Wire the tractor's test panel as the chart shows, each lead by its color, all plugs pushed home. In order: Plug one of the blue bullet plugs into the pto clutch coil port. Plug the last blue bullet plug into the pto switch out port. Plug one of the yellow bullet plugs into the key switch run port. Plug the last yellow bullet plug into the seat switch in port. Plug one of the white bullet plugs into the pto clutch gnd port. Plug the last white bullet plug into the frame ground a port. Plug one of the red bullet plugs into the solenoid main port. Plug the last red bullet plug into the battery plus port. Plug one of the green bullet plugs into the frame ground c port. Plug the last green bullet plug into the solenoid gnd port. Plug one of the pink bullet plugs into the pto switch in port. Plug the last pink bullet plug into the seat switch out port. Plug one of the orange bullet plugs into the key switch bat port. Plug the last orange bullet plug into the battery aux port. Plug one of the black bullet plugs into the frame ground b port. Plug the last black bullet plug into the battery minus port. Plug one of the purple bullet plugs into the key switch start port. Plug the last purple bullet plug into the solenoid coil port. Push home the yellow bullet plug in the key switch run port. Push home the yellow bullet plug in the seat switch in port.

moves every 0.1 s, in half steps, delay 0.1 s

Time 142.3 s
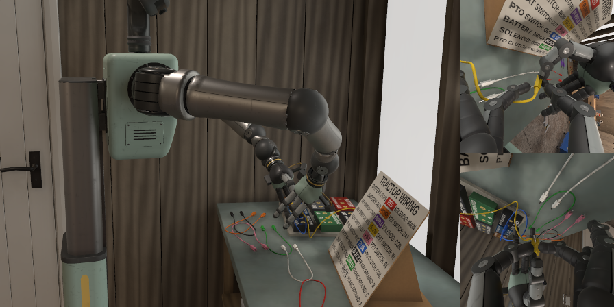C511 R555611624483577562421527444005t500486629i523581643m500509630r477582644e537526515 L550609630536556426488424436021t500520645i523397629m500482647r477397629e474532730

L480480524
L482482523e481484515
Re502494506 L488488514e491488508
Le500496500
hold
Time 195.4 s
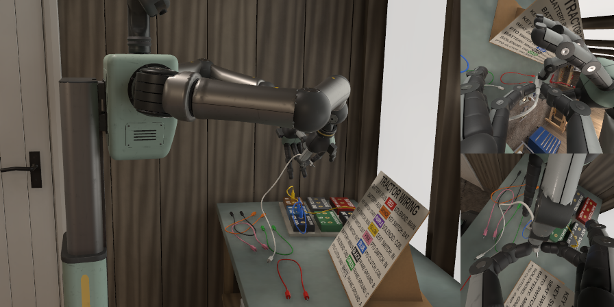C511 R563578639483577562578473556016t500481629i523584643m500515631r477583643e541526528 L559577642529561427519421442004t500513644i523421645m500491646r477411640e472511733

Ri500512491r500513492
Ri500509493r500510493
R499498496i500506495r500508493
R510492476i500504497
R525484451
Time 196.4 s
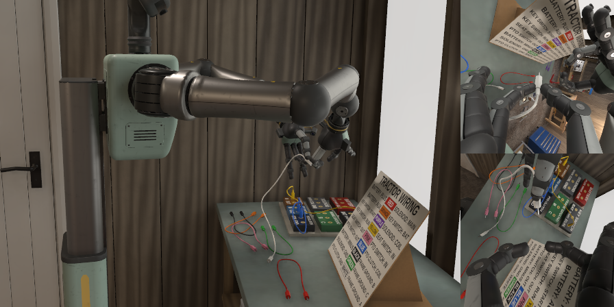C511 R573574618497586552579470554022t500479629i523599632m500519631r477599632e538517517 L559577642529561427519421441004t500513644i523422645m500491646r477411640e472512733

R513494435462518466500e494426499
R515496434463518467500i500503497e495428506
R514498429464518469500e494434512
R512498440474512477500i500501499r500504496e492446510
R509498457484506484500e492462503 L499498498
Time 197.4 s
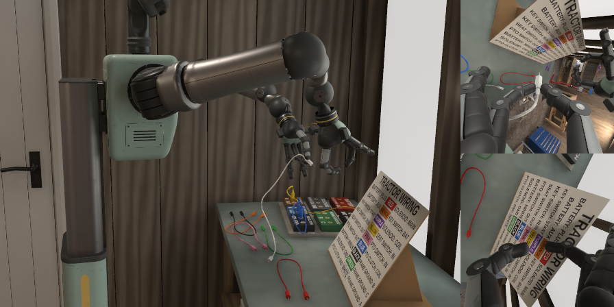C511 R579574595535593514578463551022t500479629i523603629m500519631r477598633e535497516 L559577642529561427519421442004t500513644i523422645m500491646r477411640e472512732

hold
Rr500504496 L496470498502500499500
L496440498503498498500
L496412498503496493500
L497392500502496489500e481452504
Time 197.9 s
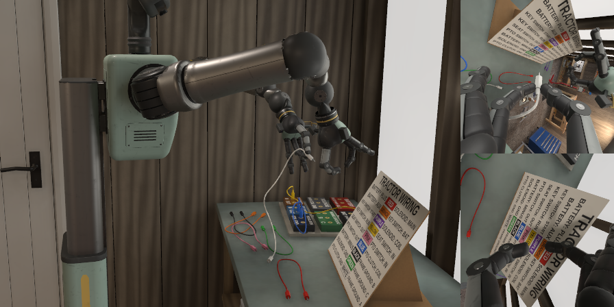C511 R579574595535593514578463551022t500479629i523603629m500519631r477598633e535497516 L559569642531562428519422441004t500513644i523422645m500491646r477411640e470507733

Rr500504496 L494384499502498486500
L494382499502498482500
L497386500501498480500
L496384498500500478500
L496382498498500477500
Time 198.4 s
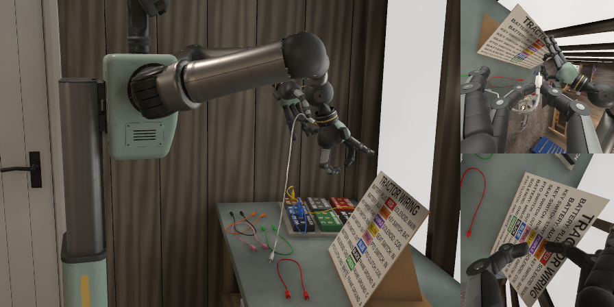C511 R579574595535593514578463551022t500479629i523603629m500519631r477597634e535497516 L559538642542557429507420440004t500513644i523422645m500491646r477411640e462496735

Rr500504496 L494384499498498477500e475470503
L494386499498498477500e477472502
L494384499497498475500e480474499
L496386498497498475500e482474498
Rr500504497 L496390498496498476500
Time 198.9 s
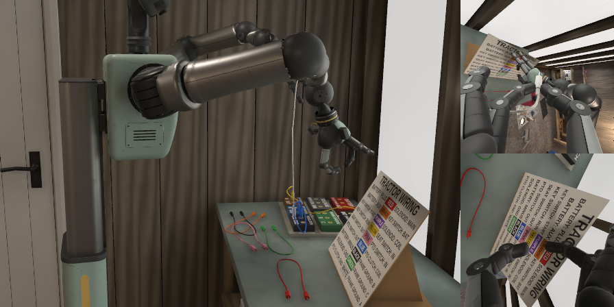C511 R579574595535593514578463551022t500479629i523603629m500519631r477597634e535497516 L559507642555545429490420441004t500513644i523422645m500491646r477411640e455488736

L496414498496498481500
L497444500498498487500
Rr500504496 L497470500
hold
Rr500504497 L496498498499500498500
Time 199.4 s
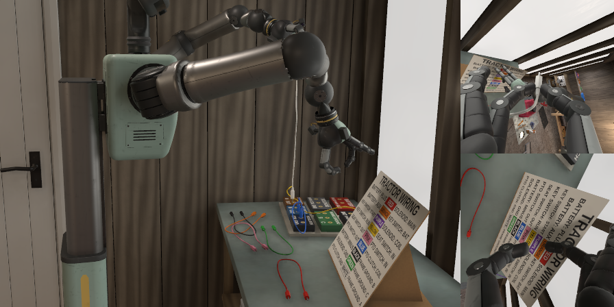C511 R579574595535593514578463551022t500479629i523603629m500519631r477600632e535497516 L559490642561536430481420442004t500513644i523422645m500491646r477411640e454486735

Rr500502498
Rr500504496
Rr500502498
hold
L499500498
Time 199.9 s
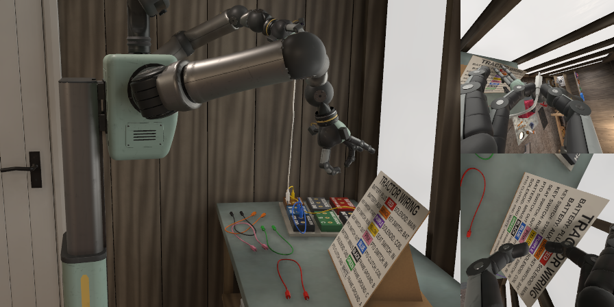C511 R579574595535593514578463551022t500479629i523603629m500519631r477603629e535497516 L558490642561536429480420443004t500513644i523422645m500491646r477411640e453486736

hold
hold
L490498485503502500500
L479498463506506501500
L467496438508510501500
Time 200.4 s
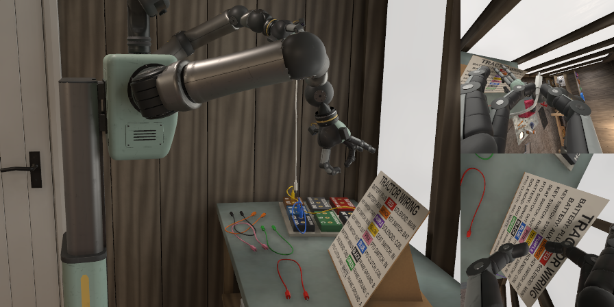C511 R579574595535593514578463551022t500479629i523603629m500519631r477603629e535497516 L558490640560537429480421442004t500513644i523422645m500491646r477411640e454485735

L458496415508516501500
L451498402510518500500
L450498403509520499500e529468468
L451498405506520498500
L451502405506520498500
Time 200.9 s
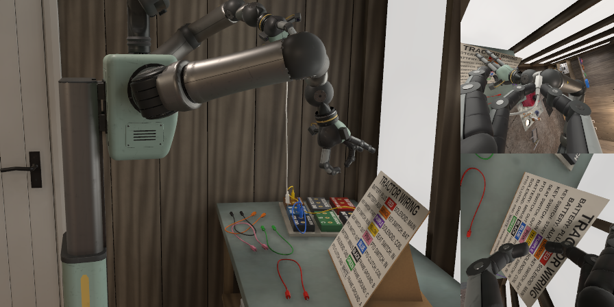C511 R579574595535593514578463551022t500479629i523603629m500519631r477603629e535497516 L545490614547543423470426440004t500513644i523422645m500491646r477411640e462477727

L450512408507522500500
L453526411507522503500
L461546423507518507500
L468568437508514511500
L475588454510510518500e543508470
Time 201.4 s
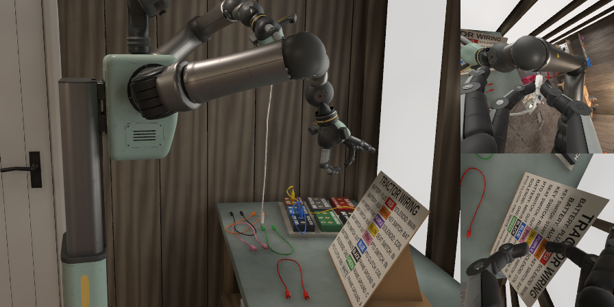C511 R579574595535593514578463551022t500479629i523603629m500519631r477603629e535497516 L534498594533549419462429441004t500513644i523422645m500491646r477411640e473474717

L483598468509508520500e541512471
L488584479508506519500
L491558487505502514500
L494536495503500508500
L494522499
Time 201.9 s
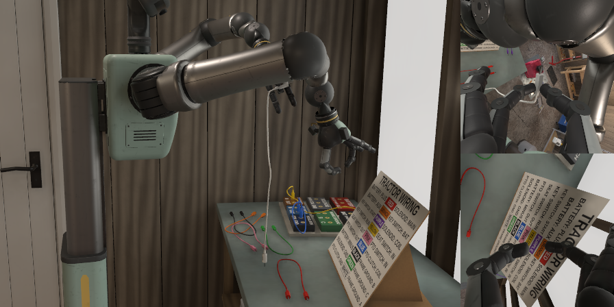C511 R579574595535593514578463551022t500479629i523603629m500519631r477603629e535497516 L531520586520559422471427438004t500513644i523422645m500491646r477411640e481477712

L496514501
L496512501
L498514501
L498514501
L498514501
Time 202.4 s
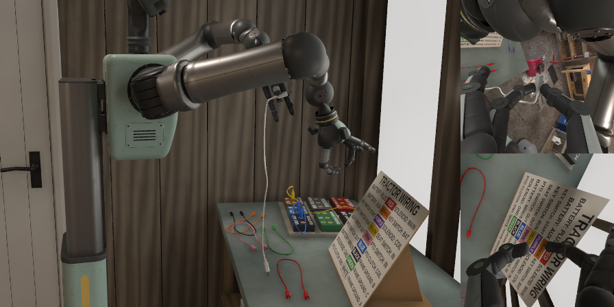C511 R579574595535593514578463551022t500479629i523603629m500519631r477603629e535497516 L531524586520559422471427438004t500513644i523422645m500491646r477411640e482479712

L496514501
L496516501
L497518502
L504524517
L515530536
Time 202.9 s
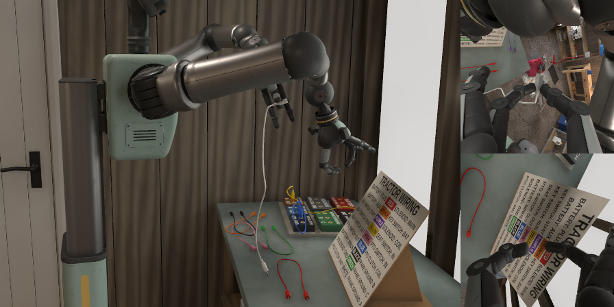C511 R579574595535593514578463551022t500479629i523603629m500519631r477603629e535497516 L531529588520559422471428438004t500513644i523422645m500491646r477411640e483482713

L528540561501494504500
L538552583500488510500
L542560592499486513500e476540543
L541564591499484516500e477538538
L542566585499480516500e481538533
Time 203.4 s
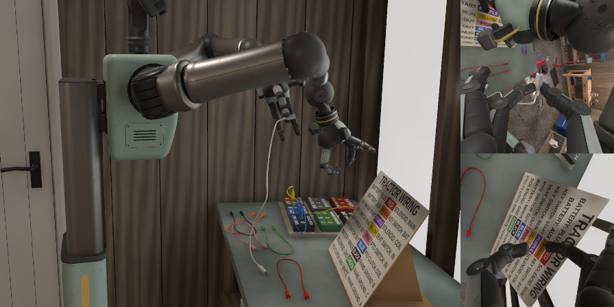C511 R579574595535593514578463551022t500479629i523603629m500519631r477603629e535497516 L540542606522560423482425436004t500513644i523422645m500491646r477411640e478492724

L544570581499478516500e487542526
L545572576500478517500e496538515
L546576570498480518500e501540512
L550580568498480514500e506540505
L550584568499482513500
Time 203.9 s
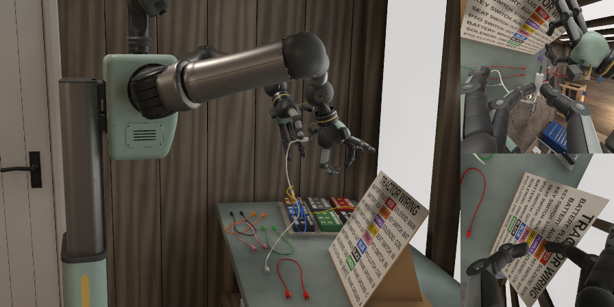C511 R579574595535593514578463551022t500479629i523603629m500519631r477603629e535497516 L554563627526563427507423436004t500513644i523422645m500491646r477411640e476503729

L542570556500486510500
L529550538499490506500
L515528521
L503510508
hold
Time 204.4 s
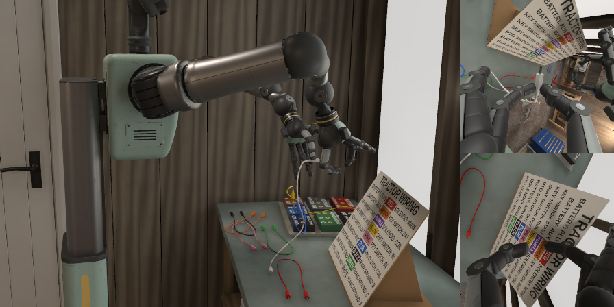C511 R579574595535593514578463551022t500479629i523603629m500519631r477603629e535497516 L563577639529564429517423438004t500513644i523422645m500491646r477411640e477509729

hold
hold
hold
hold
hold
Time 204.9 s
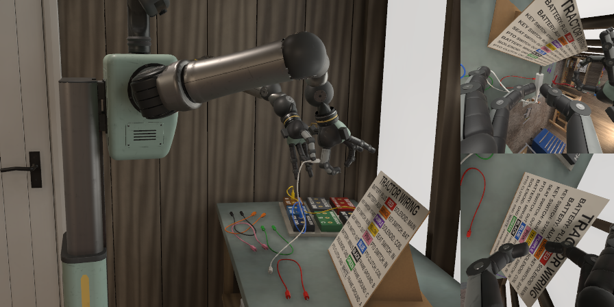C511 R579574595535593514578463551022t500479629i523603629m500519631r477603629e535497516 L563577639529564429517423438004t500513644i523422645m500491646r477411640e477509729

hold
hold
R479508495496490501500e498492501
R459518490490476502500e494484499
R442528487485462503500e494488495
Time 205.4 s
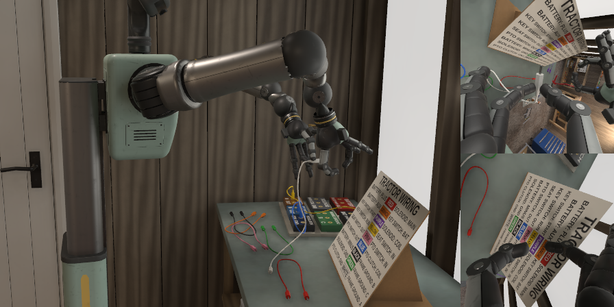C511 R575576594533593513573466559022t500479629i523603629m500519631r477603629e534495515 L563577638529564429517423438004t500513644i523422645m500491646r477411640e477509729

R434532485482452503500
R433532484481444504500
R438530485479442505500
R444530486479440505500
R445528487482438505500
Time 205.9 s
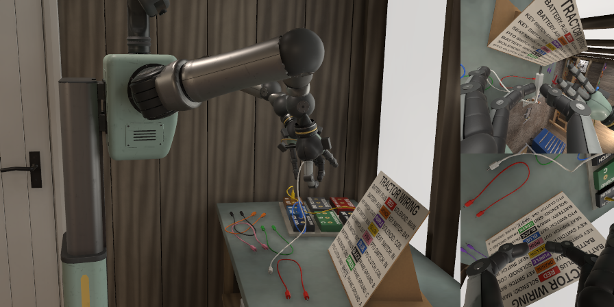C511 R557586590523597510528483595022t500479629i523603629m500519631r477603629e534496513 L563577638529564429517423438004t500513644i523422645m500491646r477411640e477509729

R445526487483438507500e501502502
R446526486486438508500e500500500
R448524488486436508500
R449526489487436506500
R449528489489436508500
